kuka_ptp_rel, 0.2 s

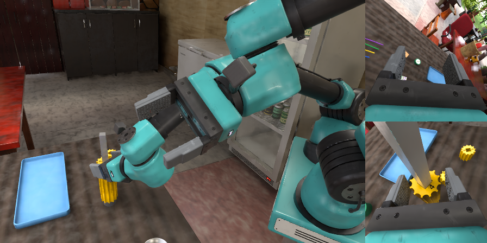R joints -54 80 59 86 -60 113, 606 385 150, 92 -8 -39, -8 -100 0, 66. L joints 21 -17 134 60 -43 150, 318 554 429, 54 78 -31, 79 -35 50, 72. Camera 156 800 602, 40 -79 -46, -88 -48 5

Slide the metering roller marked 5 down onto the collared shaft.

R: PTP_REL {A1 -1.52, A2 -1.87, A3 3.63, A4 -0.17, A5 -0.46, A6 1.29}
R: GRIP(70.3)
